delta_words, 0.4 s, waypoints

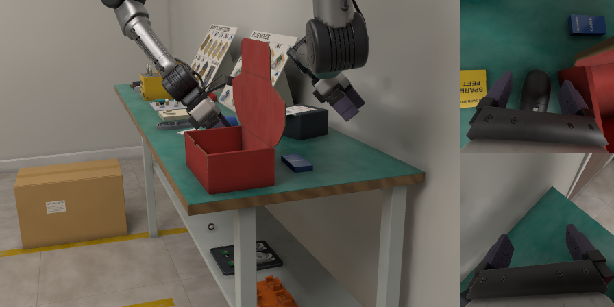R 289 269 1264, 63 74 -24, -36 0 -93, 94. L -22 342 1339, 64 77 -7, -3 -7 -100, 82. Base. Camera 395, -1 28 96, 100 3 0

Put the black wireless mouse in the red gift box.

R right 0 L right 3 down 24 tipaway 0 B500500500
